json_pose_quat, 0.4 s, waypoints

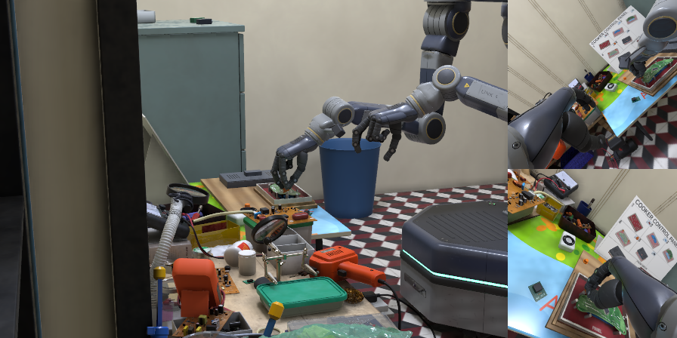R 580 -90 383, 16 0 -99, 99 0 16, 0, tips 15 44 122, 22 49 124, 6 59 127, -10 43 56, -22 42 51. L 430 132 508, 30 -7 -95, -93 20 -31, 57, tips 15 -10 124, 23 -83 125, 6 -83 125, -10 -41 66, -21 -39 59. Base. Camera 1130 1888 903, -22 -95 -23, -97 23 -2
{"right": {"position": [0.580, -0.090, 0.383], "rotation": [0.058, 0.705, 0.704, 0.057], "gripper": 0.000, "thumb": [0.015, 0.044, 0.122], "index": [0.022, 0.049, 0.124], "middle": [0.006, 0.059, 0.127], "ring": [-0.010, 0.043, 0.056], "little": [-0.022, 0.042, 0.051]}, "left": {"position": [0.430, 0.132, 0.508], "rotation": [0.096, -0.621, 0.768, -0.123], "gripper": 0.057, "thumb": [0.015, -0.010, 0.124], "index": [0.023, -0.083, 0.125], "middle": [0.006, -0.083, 0.125], "ring": [-0.010, -0.041, 0.066], "little": [-0.021, -0.039, 0.059]}, "base": [0.000, 0.000, 0.000]}

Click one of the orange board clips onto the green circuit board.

{"right": {"position": [0.603, -0.099, 0.394], "rotation": [0.086, 0.702, 0.701, 0.087], "thumb": [0.017, 0.058, 0.116], "index": [0.021, 0.044, 0.121], "middle": [0.006, 0.047, 0.120], "little": [-0.021, 0.041, 0.051]}, "left": {"position": [0.431, 0.132, 0.509], "thumb": [0.015, -0.011, 0.124], "index": [0.023, -0.082, 0.125], "ring": [-0.010, -0.041, 0.065]}}
